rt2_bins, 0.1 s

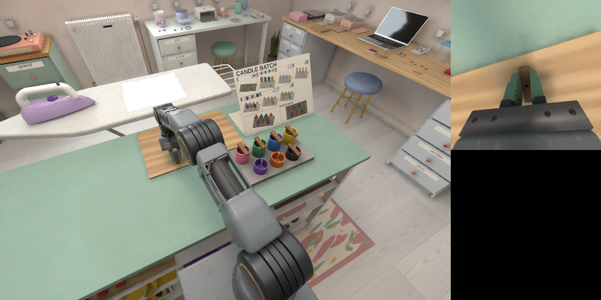R 601 73 28, -38 4 -92, 12 99 0, 17. Base. Head -26 48. Camera 11 132 687, 60 -29 -74, -44 -90 0

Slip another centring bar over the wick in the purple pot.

0 126 125 138 128 128 128 232 128 128 128 128 128
